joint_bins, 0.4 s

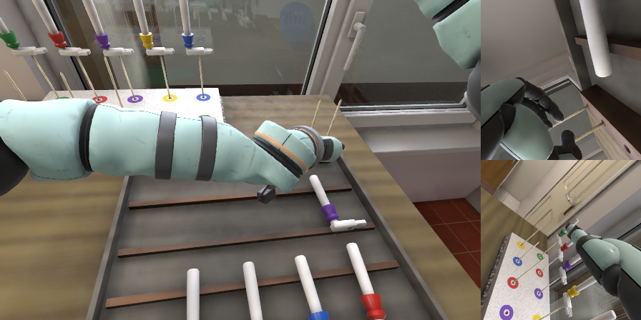R joints 127 44 -59 55 139 -85 2, 673 -9 295, 9 22 -97, 37 90 24, 25, tips 46 87 63, 22 121 81, 3 129 86. L joints 122 23 -88 88 42 -44 21, 608 -220 86, 87 -16 -47, 19 98 0, 7, tips 15 -26 90, 15 -54 92, 5 -37 62. Torso joints 73. Base. Head -9 23. Camera 290 -15 375, 69 -14 -71, -14 -99 6

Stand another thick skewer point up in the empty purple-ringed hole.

128 128 128 128 128 128 128 79 128 128 128 128 128 128 128 128 128 128 129 128 129 128 128 128 22 128 128 128 128 128 128 128 128 128 128 128 128 128 128 128
